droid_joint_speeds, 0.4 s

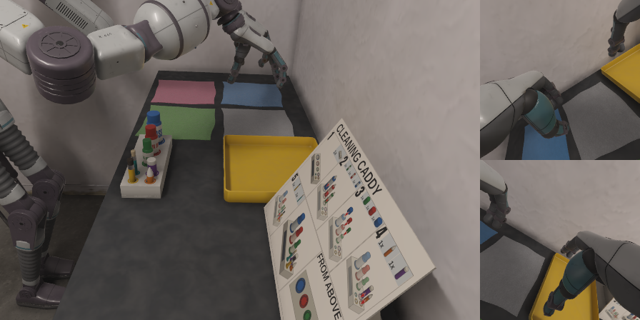R joints 79 28 -62 88 36 -79 52, 850 -63 224, 1 1 -100, 100 -1 1, 119, tips 22 -14 152, 30 130 153, 6 130 155. L joints 57 10 -17 89 11 -90 16, 852 147 215, 0 0 -100, -100 0 0, 49, tips 21 -24 153, 30 -93 155, 6 -93 155. Torso joints 529. Base. Camera 743 -1121 611, 6 84 -54, 100 -4 6

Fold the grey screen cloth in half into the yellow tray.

[0.00, 0.01, 0.00, 0.01, 0.00, 0.00, 0.00, 0.00, 0.000, 0.000, 0.000, 0.000, 0.000, 0.000, 0.000, 0.000, 0.000, 0.00, 0.00, 0.00, 0.01, 0.00, -0.01, 0.00, 0.58, 0.000, 0.000, 0.000, 0.000, 0.000, 0.000, 0.000, 0.000, 0.000, 0.000, 0.050, 0.092, 0.004]
